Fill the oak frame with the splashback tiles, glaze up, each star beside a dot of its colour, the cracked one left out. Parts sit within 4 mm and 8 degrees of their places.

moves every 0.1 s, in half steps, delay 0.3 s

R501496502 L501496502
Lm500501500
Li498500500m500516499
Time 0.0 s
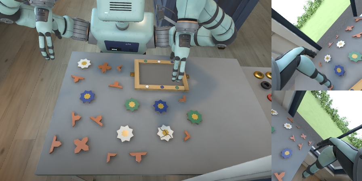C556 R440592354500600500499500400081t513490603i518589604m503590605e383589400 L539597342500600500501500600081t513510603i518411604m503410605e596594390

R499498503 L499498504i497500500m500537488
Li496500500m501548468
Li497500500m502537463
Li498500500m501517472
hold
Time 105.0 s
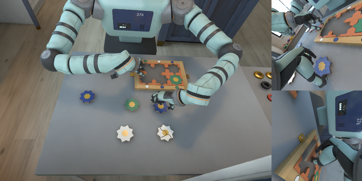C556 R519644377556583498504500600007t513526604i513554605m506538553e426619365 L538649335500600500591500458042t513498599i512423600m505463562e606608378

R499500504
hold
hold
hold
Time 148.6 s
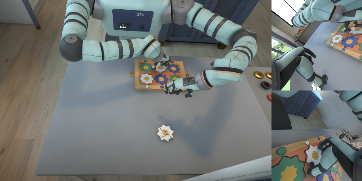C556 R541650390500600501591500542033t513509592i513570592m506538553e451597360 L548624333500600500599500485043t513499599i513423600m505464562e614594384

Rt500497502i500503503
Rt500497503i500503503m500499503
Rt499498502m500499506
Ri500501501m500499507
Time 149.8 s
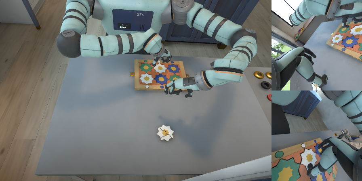C556 R541637390500600500591500541038t513505596i513574597m506536561e450588361 L548625333500600500599500485043t513499599i513423600m505464562e614594384

R400474450500530500500
R382492441500534500500
R377498437500536500500
R377498437501538502500
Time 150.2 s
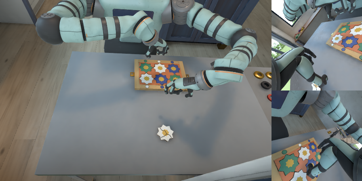C556 R529625384500600500596500529038t513505596i513574597m506536562e439580362 L548624334500600500599500485043t513499599i513423600m505464562e614594384

R377500437501538502500
R375500438501538502500
R377500437501538502500
R382500439501536502500
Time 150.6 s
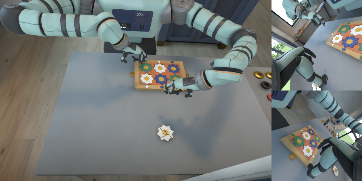C556 R503624370501600500600499502038t513505596i513574597m506536562e410580370 L548624333500600500599500485043t513499599i513423600m505464562e614595384

R394500446501532502500
R409500454499528503500
R432500465499522503500
R452500476501516502500
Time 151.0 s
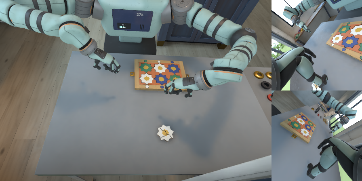C556 R474624356501600500596499472038t513505596i513574597m506536562e385580392 L547624334500600500599500485043t513499599i513423600m505464562e614595384

R472498486501508502500
R487498494498504501500
R496498499498502501500
hold
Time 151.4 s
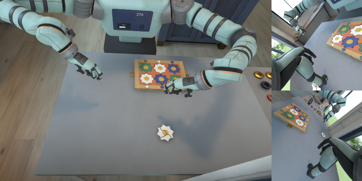C556 R463624350500600500592500461038t513505596i513574597m506536562e381580398 L547624334500600500599500485043t513499599i513423600m505463562e614595384

hold
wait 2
R503498503
hold
hold
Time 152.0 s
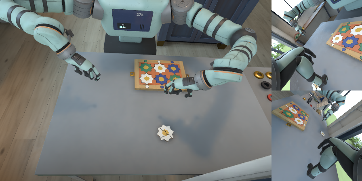C556 R462624349500600499592500460038t513505596i513574597m506536562e380580399 L548624333500600500599500485043t513499599i513423600m505463562e614595384

R501496502
hold
hold
hold
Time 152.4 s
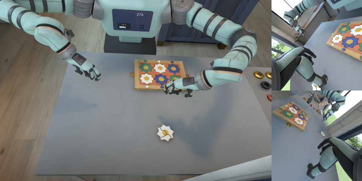C556 R462625349500600499592500460038t513505596i513574597m506536562e380580399 L548624333500600500599500485043t513499599i513423600m505464562e614595384

hold
hold
hold
hold
